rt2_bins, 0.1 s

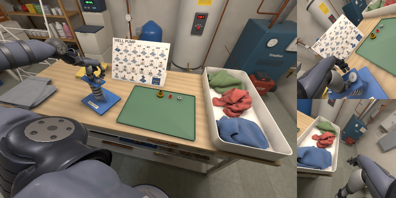R 516 -325 274, 0 0 -100, 100 0 0, 96, tips 15 -12 123, 21 106 124, 4 106 125, -13 107 122, -28 104 102. L 370 571 198, 0 0 -100, -100 -2 0, 27, tips 12 -28 123, 24 -71 125, 6 -71 125, -10 -41 66, -21 -39 60. Base. Head 36 47. Camera 115 47 586, 55 40 -73, 59 -81 0

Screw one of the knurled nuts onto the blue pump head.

0 128 128 128 128 128 128 0 128 128 128 128 128 128 128 128 128 128 128 128 128 128 128 128 128 128 128 128 128 183 129 129 128 128 128 128 128 128 128 128 128 128 128 128 128 128 128 128 128 128
